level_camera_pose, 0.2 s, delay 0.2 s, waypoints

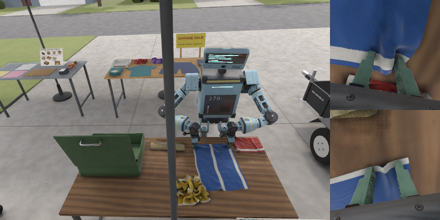R 196 1252 1270, 1 100 0, 3 0 100, 32. L 495 1252 1264, 1 100 0, 6 0 100, 32. Base. Camera 1265, -3 56 83, 100 5 0
R549813568501600500503500600032 L624813566501600500506500600032 B500500500

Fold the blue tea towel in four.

R549814568502600501504499600026 L624814566501600500506500600026
